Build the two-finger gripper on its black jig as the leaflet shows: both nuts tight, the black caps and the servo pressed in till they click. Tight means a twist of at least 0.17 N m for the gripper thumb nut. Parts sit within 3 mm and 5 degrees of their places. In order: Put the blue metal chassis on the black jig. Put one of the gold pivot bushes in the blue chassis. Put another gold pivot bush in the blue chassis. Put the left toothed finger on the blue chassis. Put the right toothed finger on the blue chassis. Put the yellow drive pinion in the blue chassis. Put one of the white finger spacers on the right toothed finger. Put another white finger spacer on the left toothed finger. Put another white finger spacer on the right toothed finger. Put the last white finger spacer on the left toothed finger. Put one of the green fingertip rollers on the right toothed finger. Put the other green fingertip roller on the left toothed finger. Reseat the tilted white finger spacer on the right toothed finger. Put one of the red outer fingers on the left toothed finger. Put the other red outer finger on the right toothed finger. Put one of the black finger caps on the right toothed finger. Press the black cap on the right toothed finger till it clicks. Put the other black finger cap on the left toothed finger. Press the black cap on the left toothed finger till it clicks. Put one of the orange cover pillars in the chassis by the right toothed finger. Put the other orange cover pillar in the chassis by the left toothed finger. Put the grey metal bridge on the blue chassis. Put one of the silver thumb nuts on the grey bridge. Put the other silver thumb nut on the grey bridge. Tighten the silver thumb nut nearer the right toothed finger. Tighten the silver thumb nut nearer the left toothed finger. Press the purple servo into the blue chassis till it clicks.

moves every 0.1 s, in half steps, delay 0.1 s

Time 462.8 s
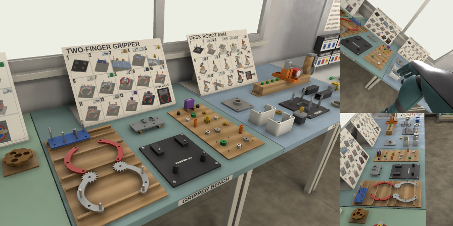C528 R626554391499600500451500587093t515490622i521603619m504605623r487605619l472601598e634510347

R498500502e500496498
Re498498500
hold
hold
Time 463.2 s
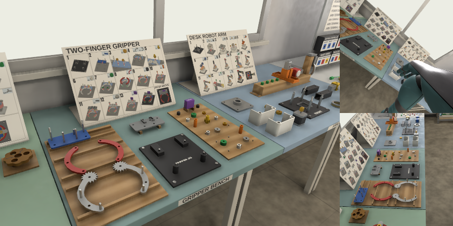C528 R626554391499600500451500587093t515490622i521603619m504605623r487605619l472601598e634509347

hold
hold
hold
B503498500
B513492500
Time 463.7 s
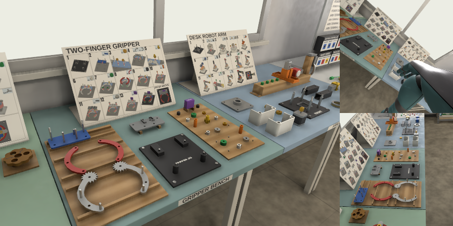C528 R626553391499600500451500587093t515490622i521603619m504605623r487605619l472601598e634509348

B526485500
B537479499
R501502506 B543475499
B545474499
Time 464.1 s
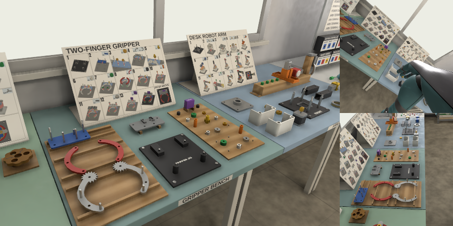C528 R626554407500600500451500587093t515490622i521603619m504605623r487605619l472601598e634509366

B543475499
B535479500
B524486500
B512494500
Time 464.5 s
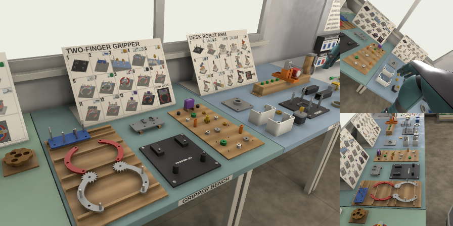C528 R628554427499600500451500587093t515490622i521603619m504605623r487605619l472601598e635509383

hold
hold
hold
hold
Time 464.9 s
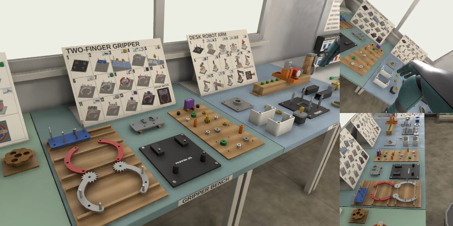C528 R627553428499600500451500587093t515490622i521603619m504605623r487605619l472601598e634509384

hold
hold
R485488506t500501500i500499500m500499500r500499500l500499500
R465480513t500505500i500496501m500495500r500495500l500497502
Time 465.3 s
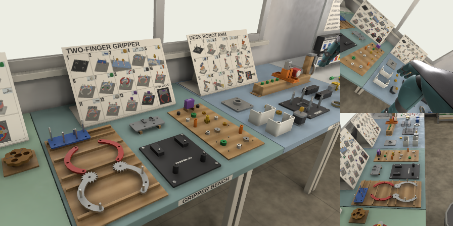C528 R627553428499600500451500587093t515490622i521603619m504605623r487605619l472601598e634508384

R441486514t500508500i500493502m500492500r500492500l500495503
R419498515t500510500i500491503m500490500r500490500l500493504
R403506515500498500500t500504500m500495500r500496500l501493503
R395512514t500505500i500498501m500495500r500496500l500497501
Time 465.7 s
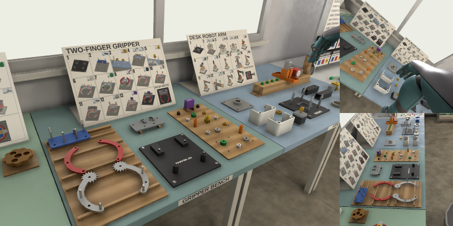C528 R613551431500600500451500587081t515500622i521595622m504596623r488595620l472595602e620507386

R393514514t500504500i500498500m500496500r500496500l500498501
R393516512i500498500m500499500
R394516510t501517500i500490502m500496500
R394516510t500501500i500499501m500499500
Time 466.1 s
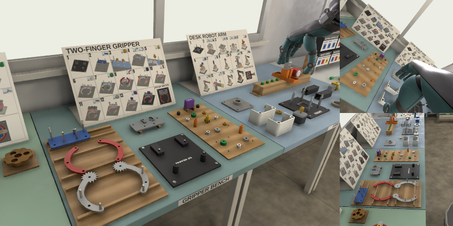C528 R589554433500600499450501587073t515504622i521591622m504592623r488592620l472592603e601510388

R394516510500498502500
R392514508
R392514506
R394516506
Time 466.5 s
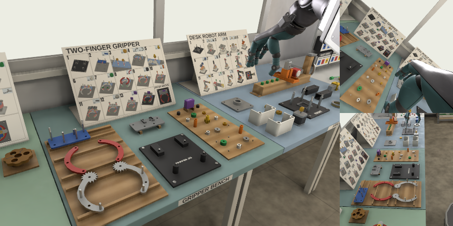C528 R565557435500600499450501586071t515505622i521591623m504591623r488591620l472592603e582512389

R394516506502498502500
R394514504
R394514504
R393516502
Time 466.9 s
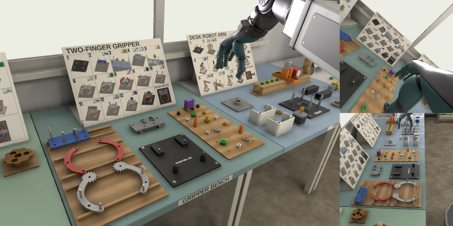C528 R542561435500600500449500586071t515505622i521591623m504591623r488591620l472592603e563515390

R395516502500498500500
R395516502
R393516502
R395516500
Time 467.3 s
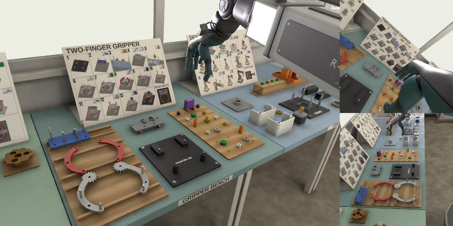C528 R518564435501600500449500586071t515505622i521591623m504591623r488591620l472592603e543518392

R395514498500498502500
R395514498
R395516498
R397516498
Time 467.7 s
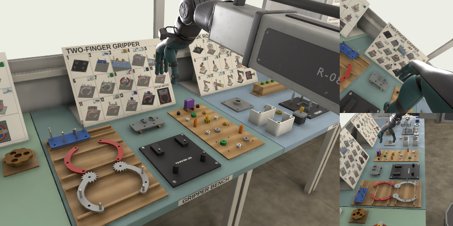C528 R495567434501600500448500585071t515505622i521591623m504591623r488591620l472592603e523520393

R397516496
R397514496500498502500
R397514496
R397516496
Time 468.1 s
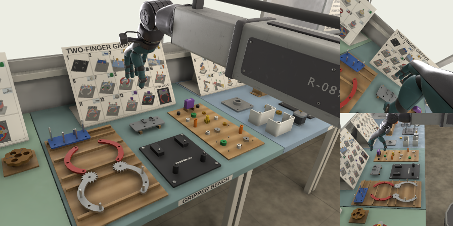C528 R471571433500600500447500585071t515505622i521591623m504591623r488591620l472592603e502523393

R397516496
R397516496
R396516494500498502500
R398518493
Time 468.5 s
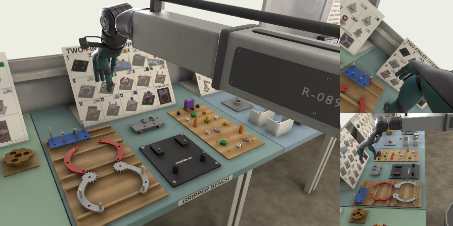C528 R447574432500600500447500585071t515505622i521591623m504591623r488591620l472592603e481526394

R400526495
R408540494500498500500
R427562494
R449580493
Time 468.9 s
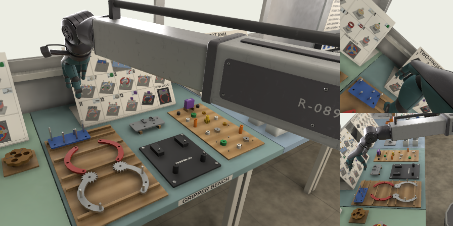C528 R426582430501600500446501584071t515505622i521591623m504591623r488591620l472592603e462534394

R473586494
R491584493
R501566494500498502500
R505548493
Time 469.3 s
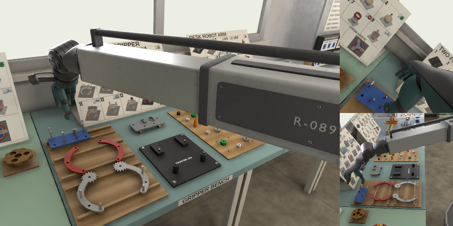C528 R420601428501600500446500584071t515505622i521591623m504591623r488591620l472592603e458550393

R506526497
hold
hold
hold
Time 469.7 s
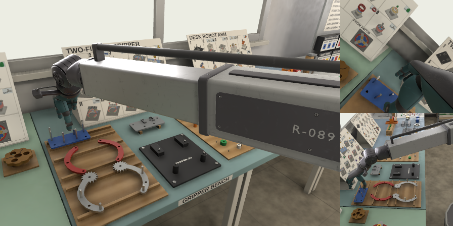C528 R421606428500600500445500584071t515505622i521591622m504591623r488591620l472592603e459553392

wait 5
R503498504
hold
hold
hold
R503516496
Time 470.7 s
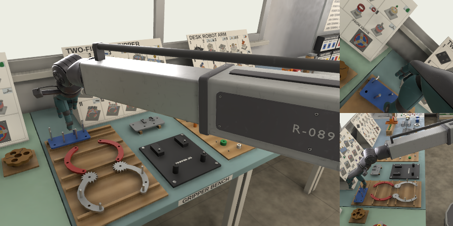C528 R421605428500600500445500584071t515505622i521591623m504591623r488591620l472592603e459553393

R507536491
R505552493
R502558498
R500550502
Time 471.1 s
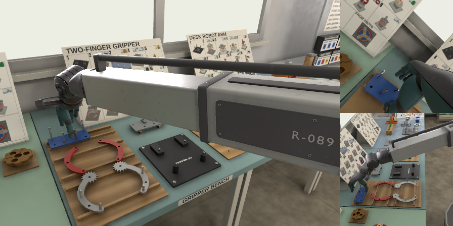C528 R422616426500600500445500584071t515505622i521591623m504591623r488591620l472592603e460562391

R500536502
R502520502
hold
hold
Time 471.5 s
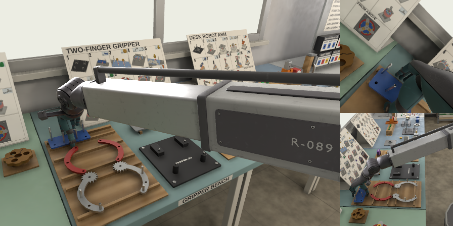C528 R421621427500600500445500584071t515505622i521591623m504591623r488591620l472592603e460566392

hold
Rt500503500i500497500m500497500r500498500l500497501
Rt500506500i500493501m500493500r500494500l500494502
Rt500509500i500493500m500490500r500491500l501492503
Rt500508500i500495500m500494500r500490500l501492502
Rt500496500m500495500r500496500l500498501
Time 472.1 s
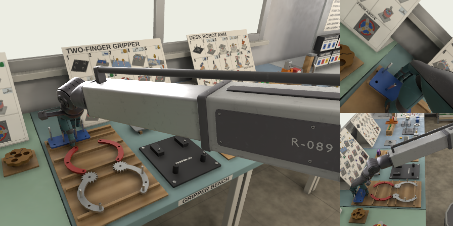C528 R421621427500600500445500584056t515512622i521583623m504582623r488582620l472583606e460566391

Ri500495500m500499500r500496500l500497501
Rt500501500i500498500m500499500r500499500l500496501
Rt500510499i500496500m500498499r500499500l500498500
Rt501517498i500492500m500495499r500498499
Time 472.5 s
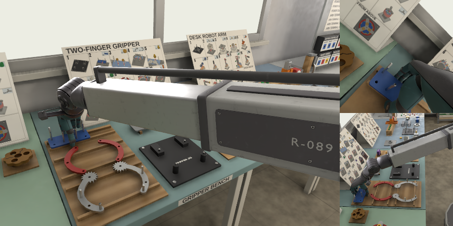C528 R421621427500600500445500584055t515510622i521580623m504581623r488580620l472579607e460566392

Rt501515498i500491500m500494499l500497501
R502490500t501515498i500489499m500493499r500497500l500495501
R504476499t500514498
R518464500
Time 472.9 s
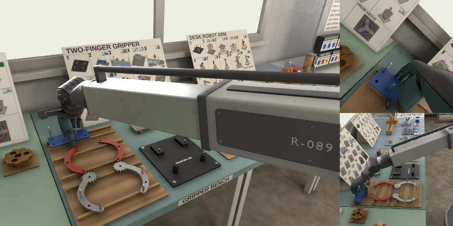C528 R422619426500600500445500584053t516512623i521579623m504579623r488579620l472575608e460564391

R542460500t500515497r500497500
R568466499
R589478498
R596488497
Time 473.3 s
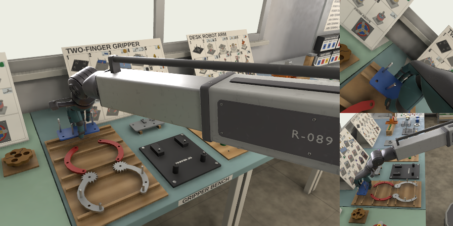C528 R436612426500600500445500584052t516512623i521580623m504579623r487579620l472575608e473558390

R598494495
R600496497
R600496497498502500500
R600496497
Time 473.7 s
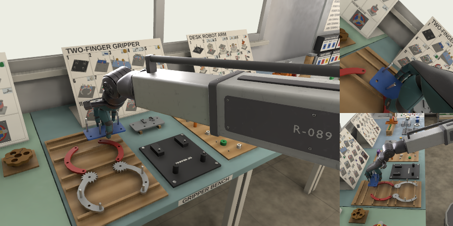C528 R458611425499600500446500584052t516512623i521580623m504579623r487579620l472575608e494557387

R600496497t498515497
R600498497
R600498497
R601496499
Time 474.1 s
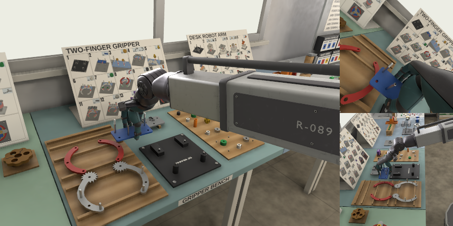C528 R480611424499600500446500584052t515512623i521580623m504580623r487579620l472575608e515556384

R601498499
R594504498
R582512497
R560520498
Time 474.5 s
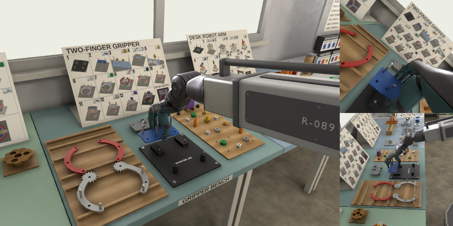C528 R501612423499600500446500584052t515512623i521580623m504580623r487579620l472575608e533557382

R534528499
R516526502
hold
hold
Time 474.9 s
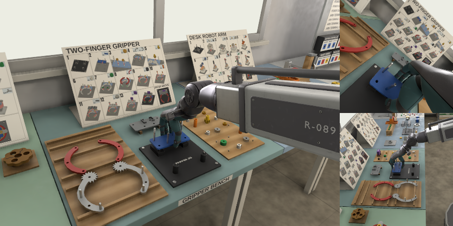C528 R506616423499600500446500584052t515512623i521580623m504580623r487579620l472575608e537560382

hold
hold
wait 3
R500500500500498498500
R498504500499496494500
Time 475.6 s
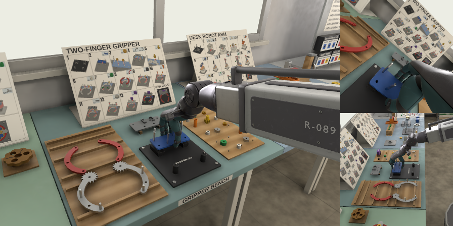C528 R505616423500600499445501584052t515512623i521580623m504580623r487579620l472575608e536560382

R498504502499496494500
R500504502
R502506502
R500506502
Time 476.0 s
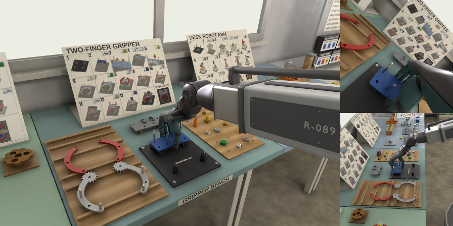C528 R505618423503600499444502583052t515512623i521580623m504580623r487579620l472575608e536561382

R500504502
R500504502
R500504502
R500504502
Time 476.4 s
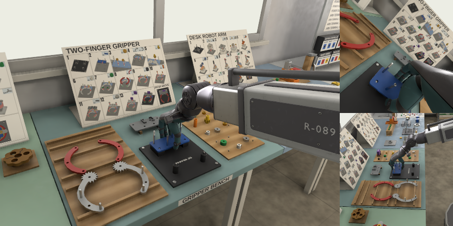C528 R505619423503600499444502583052t515512623i521579623m504580623r487579620l472575608e535562383

hold
R500502502
hold
hold
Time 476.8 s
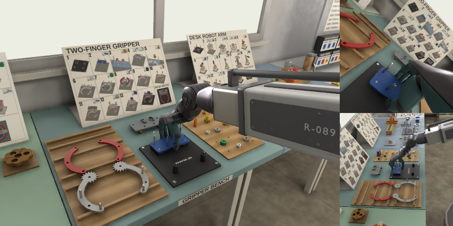C528 R505619423503600499444502583053t515512623i521579623m504580623r487579620l472575608e535562383

hold
R500502502t500508499i499495500m500497500r500498500
Rt500499500i500499500m500499500r500499500
R500502502i500501500m500501500r500501500l500501500
hold
R502502500t500500499i500501500m500501500r500502500l500502500
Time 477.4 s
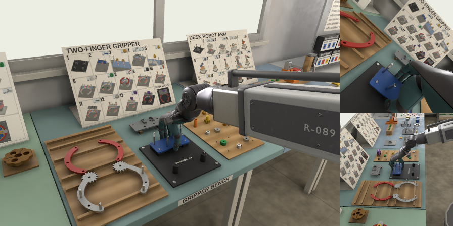C528 R505620423503600499444502583056t515510623i521581623m504581623r487580620l472575608e535562383

Rt500499500i500501500m500502500r500502500l500502500
R500500502t500495500i500505500m500505500r500505500l500505499
R500496502t500494500i500509500m500508500r500509500l500509498
R500488502t500495499i500508499m500508500r500509500l500511497
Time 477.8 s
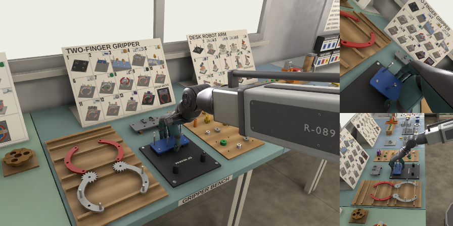C528 R505620423503600499444502583063t515507623i521585623m504584623r487584620l472580607e535562383

R500478502l500511497
R500470502
R500468500l500503499
R500482500t500501500
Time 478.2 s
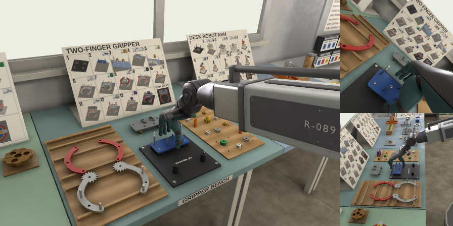C528 R505614423503600499444502583073t515503622i521591622m504591623r487591620l472591603e536557382

R500494502
hold
hold
hold
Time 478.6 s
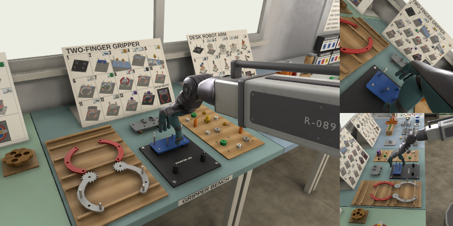C528 R505613423503600499444502583072t515504622i521591622m504591623r487591620l472592603e536557382

Rt500498501i499502500m500496500r500499500
Rt500494501i497506499m500483498r500485499l501495502
Rt500490500i496510497m501458481r501464490l502475502
Rt500489500i496510497m502457474r502452473l507452489
Rm502470474r504459465l509451470
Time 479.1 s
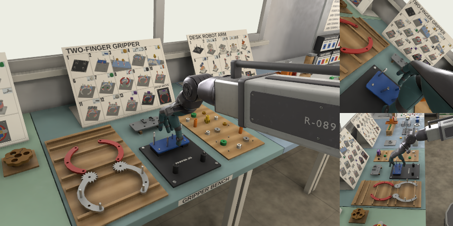C528 R505613423503600499444502583066t515494622i517601620m504551607r488554609l475564605e536557382

Rr502479475l506469469
Rt500498499m501494492l503490482
Rm501496493r500498497l502498491
Rt500501500i499499501r501498493l501499495
